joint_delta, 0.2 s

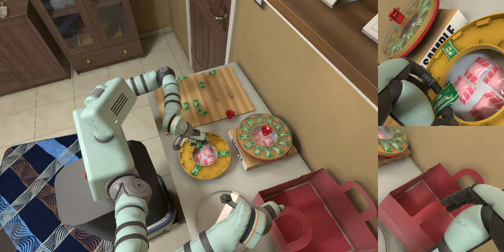R joints 65 130 -35 98 144 -79 27, 449 -484 258, 0 0 -100, 100 0 0, 81, tips 13 -10 103, 18 89 104, 3 90 105. L joints 107 25 -67 113 98 -119 129, 435 -103 70, 0 1 -100, -95 31 0, 12, tips 14 -21 90, 14 -56 92, 5 -36 54. Torso joints 134. Base. Camera 229 -534 955, 20 51 -84, 90 -43 -5

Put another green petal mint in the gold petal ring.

R501500501499501499500500i500500500 L521404501411475512478488t500498499i500505499m500500500 B500500500
